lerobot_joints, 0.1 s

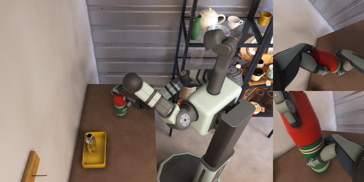R joints 63 -9 64 66 -19 48 -19, 523 245 73, 30 86 -41, 94 -33 1, 67, tips 12 -2 105, 18 80 107, 3 75 106, -10 75 103. L joints 139 27 16 117 24 15 -15, 521 245 178, 0 0 -100, -100 -5 0, 62, tips 13 -3 105, 18 -77 106, 3 -78 105, -11 -73 103. Torso joints 787. Base. Camera -346 823 1425, 51 -42 -76, -64 -77 0
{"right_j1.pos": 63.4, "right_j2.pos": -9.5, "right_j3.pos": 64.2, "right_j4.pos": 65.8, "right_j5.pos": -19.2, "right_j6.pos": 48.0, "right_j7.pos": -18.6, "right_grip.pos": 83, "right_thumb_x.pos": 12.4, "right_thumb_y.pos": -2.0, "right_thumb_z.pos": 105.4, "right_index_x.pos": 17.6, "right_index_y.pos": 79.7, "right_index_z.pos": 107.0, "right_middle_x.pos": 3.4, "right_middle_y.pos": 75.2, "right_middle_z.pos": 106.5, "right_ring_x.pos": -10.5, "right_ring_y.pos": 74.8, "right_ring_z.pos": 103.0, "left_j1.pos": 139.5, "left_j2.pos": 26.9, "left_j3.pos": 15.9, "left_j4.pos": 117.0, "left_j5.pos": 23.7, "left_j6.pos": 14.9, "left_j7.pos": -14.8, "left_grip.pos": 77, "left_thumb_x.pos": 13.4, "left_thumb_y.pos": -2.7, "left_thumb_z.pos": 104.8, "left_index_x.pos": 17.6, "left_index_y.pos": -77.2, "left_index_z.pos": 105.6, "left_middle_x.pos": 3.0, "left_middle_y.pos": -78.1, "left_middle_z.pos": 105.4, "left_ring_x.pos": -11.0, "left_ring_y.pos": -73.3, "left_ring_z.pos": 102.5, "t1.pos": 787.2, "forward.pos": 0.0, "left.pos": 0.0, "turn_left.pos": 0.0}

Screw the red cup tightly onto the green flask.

{"right_j1.pos": 63.4, "right_j2.pos": -9.4, "right_j3.pos": 64.5, "right_j4.pos": 65.8, "right_j5.pos": -18.8, "right_j6.pos": 47.8, "right_j7.pos": -18.5, "right_grip.pos": 64, "right_thumb_x.pos": 12.9, "right_thumb_y.pos": 24.0, "right_thumb_z.pos": 106.4, "right_index_x.pos": 17.4, "right_index_y.pos": 73.7, "right_index_z.pos": 108.0, "right_middle_x.pos": 2.8, "right_middle_y.pos": 62.7, "right_middle_z.pos": 104.8, "right_ring_x.pos": -9.7, "right_ring_y.pos": 72.5, "right_ring_z.pos": 103.1, "left_j1.pos": 140.4, "left_j2.pos": 34.9, "left_j3.pos": 10.5, "left_j4.pos": 113.0, "left_j5.pos": 7.4, "left_j6.pos": 2.8, "left_j7.pos": -47.9, "left_grip.pos": 59, "left_thumb_x.pos": 13.9, "left_thumb_y.pos": -22.9, "left_thumb_z.pos": 104.3, "left_index_x.pos": 16.8, "left_index_y.pos": -66.1, "left_index_z.pos": 106.5, "left_middle_x.pos": 3.5, "left_middle_y.pos": -71.5, "left_middle_z.pos": 105.1, "left_ring_x.pos": -10.7, "left_ring_y.pos": -71.1, "left_ring_z.pos": 102.5, "t1.pos": 787.1, "forward.pos": 0.0, "left.pos": -0.2, "turn_left.pos": 0.0}
